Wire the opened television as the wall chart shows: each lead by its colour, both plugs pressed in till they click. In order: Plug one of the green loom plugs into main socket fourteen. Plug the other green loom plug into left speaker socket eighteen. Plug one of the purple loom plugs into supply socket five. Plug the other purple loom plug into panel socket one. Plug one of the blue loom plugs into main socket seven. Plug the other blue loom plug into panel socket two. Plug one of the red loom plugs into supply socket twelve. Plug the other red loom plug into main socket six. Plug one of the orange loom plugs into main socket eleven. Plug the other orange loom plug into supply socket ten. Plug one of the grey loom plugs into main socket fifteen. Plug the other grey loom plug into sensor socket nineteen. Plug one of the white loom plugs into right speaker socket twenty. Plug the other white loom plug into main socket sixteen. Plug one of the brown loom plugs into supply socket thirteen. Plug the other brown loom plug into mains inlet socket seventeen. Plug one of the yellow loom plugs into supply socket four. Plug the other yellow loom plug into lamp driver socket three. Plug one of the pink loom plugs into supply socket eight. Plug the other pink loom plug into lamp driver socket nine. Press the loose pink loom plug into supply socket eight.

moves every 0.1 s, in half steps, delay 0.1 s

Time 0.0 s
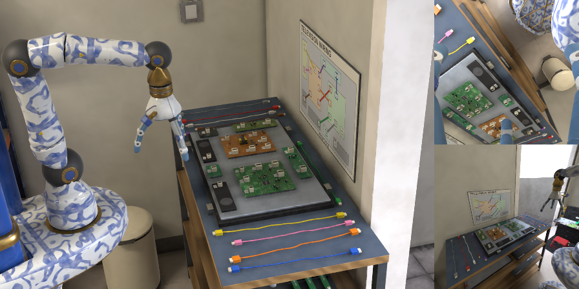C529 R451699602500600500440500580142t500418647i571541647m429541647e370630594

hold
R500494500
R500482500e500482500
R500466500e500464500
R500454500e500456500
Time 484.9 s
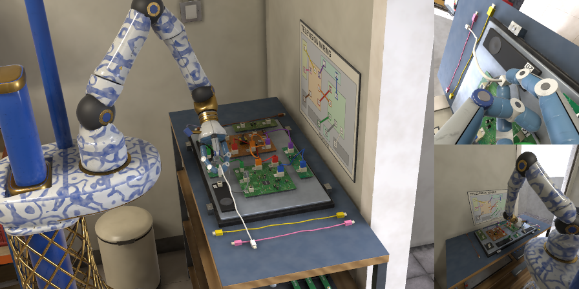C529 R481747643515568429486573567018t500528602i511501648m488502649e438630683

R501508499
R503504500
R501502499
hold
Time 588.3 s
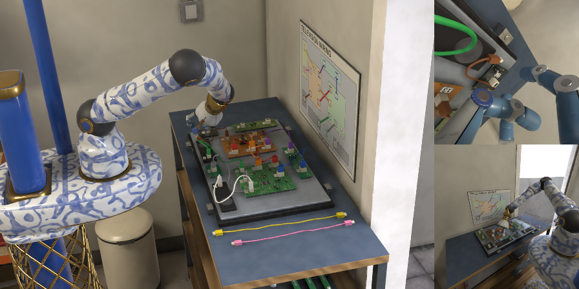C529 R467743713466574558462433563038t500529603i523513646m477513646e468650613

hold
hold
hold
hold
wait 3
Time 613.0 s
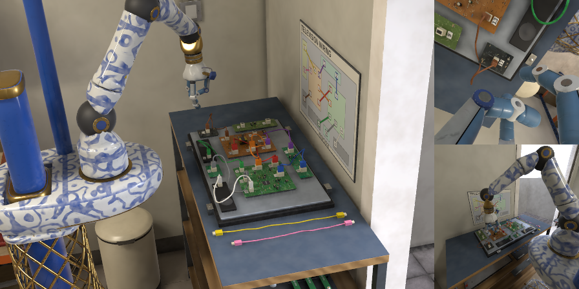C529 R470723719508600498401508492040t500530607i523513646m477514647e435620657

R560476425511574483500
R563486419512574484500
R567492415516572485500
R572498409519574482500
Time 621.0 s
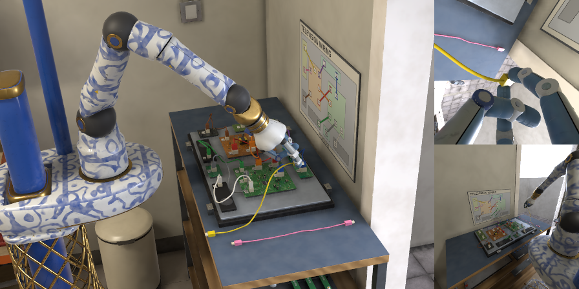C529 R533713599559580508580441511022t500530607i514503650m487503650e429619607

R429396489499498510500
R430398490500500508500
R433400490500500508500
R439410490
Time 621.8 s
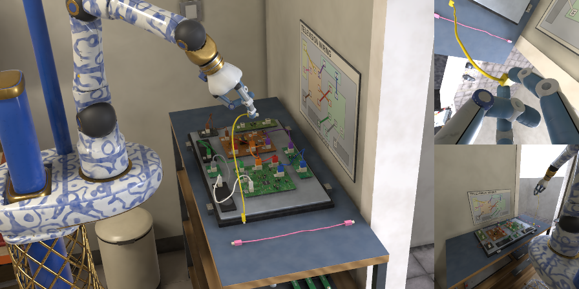C529 R505673595551586507585448512022t500530607i514503650m487502650e405608633

R476464497
R484476496
R491486498
R496492499
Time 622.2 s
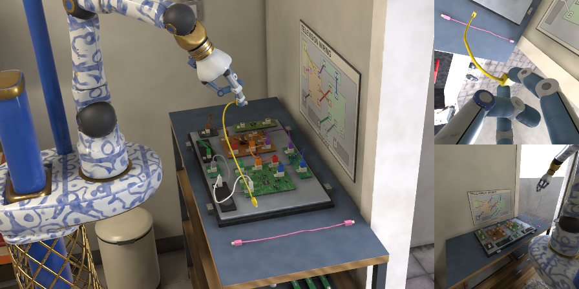C529 R499665594549587507586450512022t500530607i514503650m487502650e402608636

hold
hold
hold
hold
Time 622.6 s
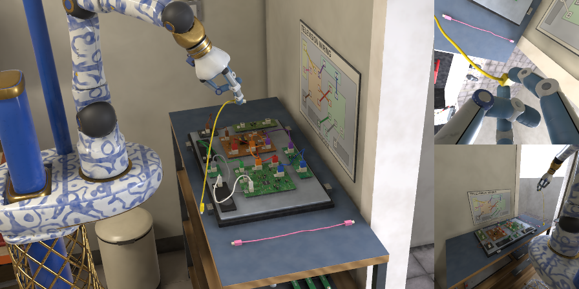C529 R499664594549587508586451512022t500530607i514503650m487502650e402608637

B500504500
B500514500
R500498503499500501500 B501526500
B501536500
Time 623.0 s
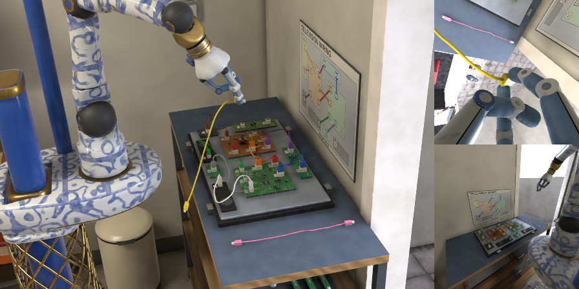C529 R498664596549587508586451512022t500530607i514503650m487502650e401608639

B501540500
B501540500
B501534500
B500525499
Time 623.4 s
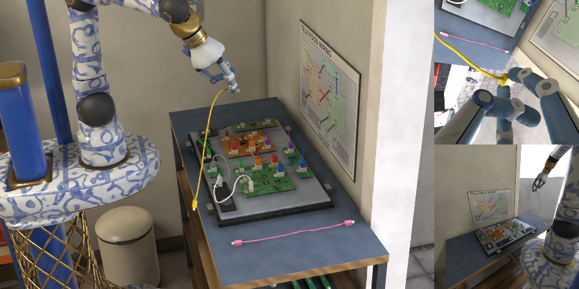C529 R495664615548587507586451513022t500530607i514503650m487502650e398608659

B500515499
hold
hold
hold
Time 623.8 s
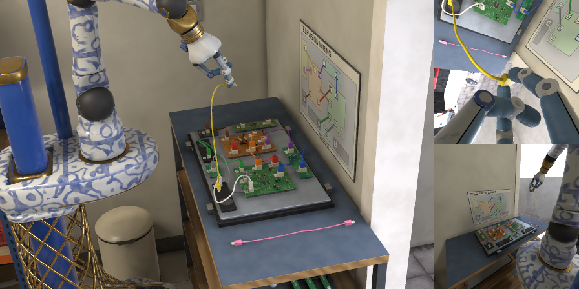C529 R494664620548587507586451513022t500530607i514503650m487502650e397608663

hold
hold
hold
hold
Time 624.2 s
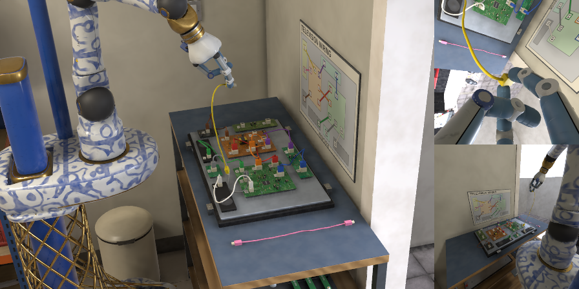C529 R494664620548587507586451513022t500530607i514503650m487502650e397608663

hold
hold
R499500504500502500500
R496500513500504503500
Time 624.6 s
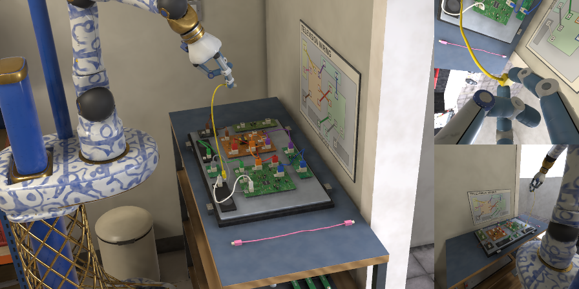C529 R494664620548587507586451512022t500530607i514503650m487502650e397608663

R494498524500506506500
R490498534500510506500
R488500549502514507500
R486500560502516510500
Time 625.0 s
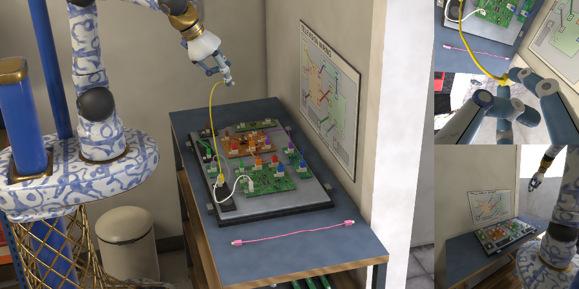C529 R492664624546589505588454508022t500530607i514503650m487502650e395608666

R483498569502520513500
R479498582502524515500
R479498597504526517500e484510550
R478498607505530518500e488512551
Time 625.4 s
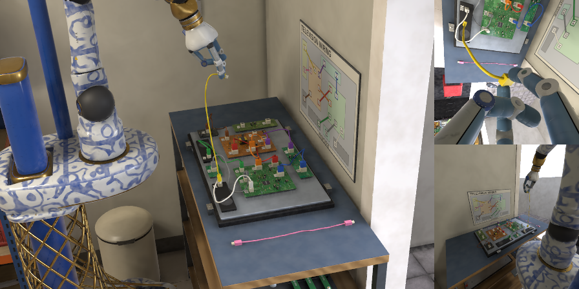C529 R488664640538592499592462493022t500530607i514503650m487502650e391609675

R477500617505534521500e491512546
R473500624505536521500e495510538
R474498626508536521500e500510533
R477498626511536521500e511508526
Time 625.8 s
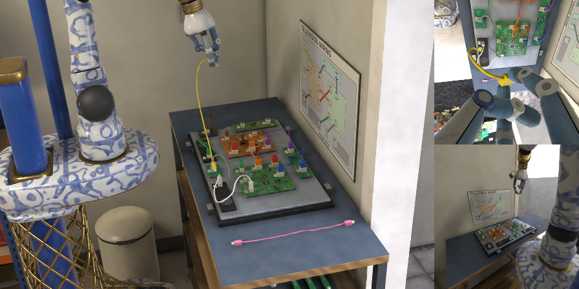C529 R481664669522597493591477465022t500530607i514503650m487502650e388613688

R481498627512536519500e518508525
R483498628514536518500e524510527
R487500629516536518500e528514534
R491500628518536516500e533518541
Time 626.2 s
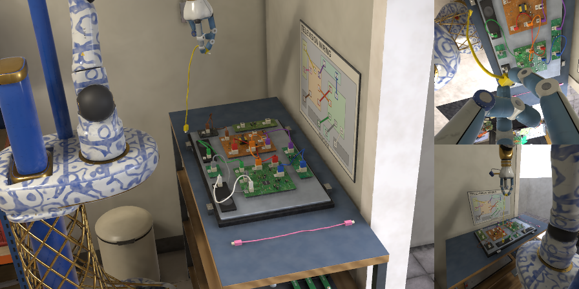C529 R476664693508600496581491443022t500530607i514503650m487502650e391615694

R497504622518536516500e535524545
R504508620518534513500
R514512615517532511500
R521514614517530511500
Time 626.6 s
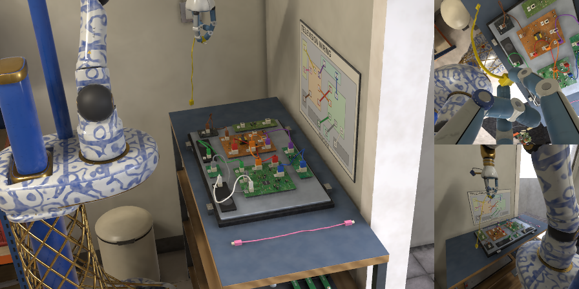C529 R475666724496600507560509421022t500530607i514503650m487502650e401622707

R527520609519528509500
R533524606520528508500
R537526599519526506500
R541528589516524504500
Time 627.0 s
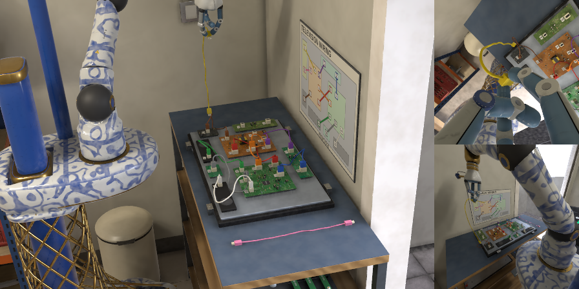C529 R480670746491598518542520412022t500530607i514503650m487502650e409629714

R540528578514520502500
R538526568514516502500
R535524557513514501500
R532520548510512501500
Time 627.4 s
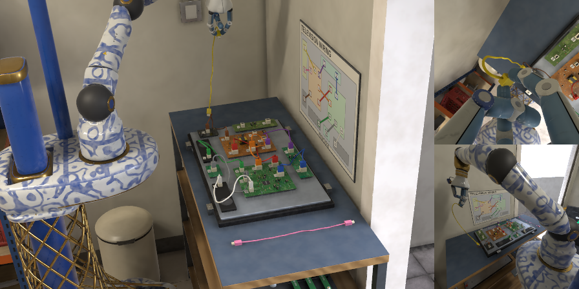C529 R488676764491596528527529408022t500530607i514503650m487502650e420637719

R526516537508510500500
R522512529508508500500
R514506521
R509502511503502500500
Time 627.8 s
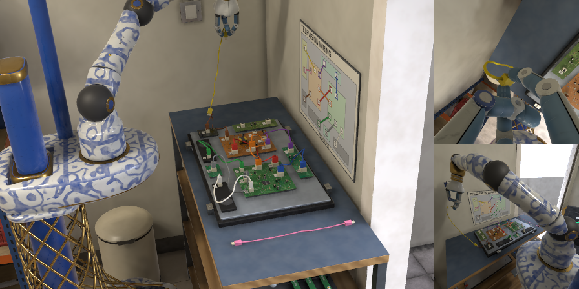C529 R494681773492594534519535408022t500530607i514503650m487502650e427643721

R503500506503502500500
R501500501
hold
hold
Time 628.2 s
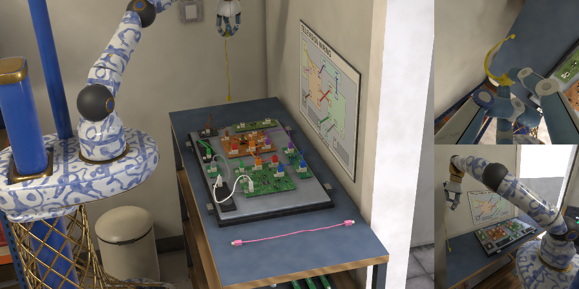C529 R495681774493593535518536408022t500530607i514503650m487502650e427644721

hold
hold
hold
R501502496
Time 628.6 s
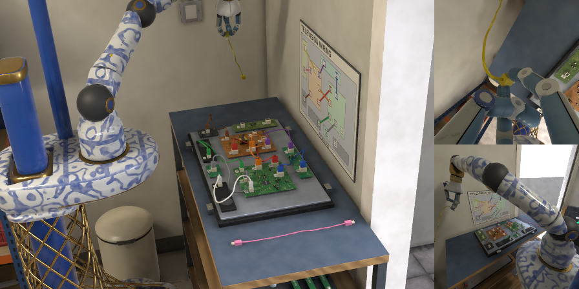C529 R495681774493593535518536408022t500530607i514503650m487502650e427644721

R502508489
R506514478
R510522468503500500500
R514530453504500501500
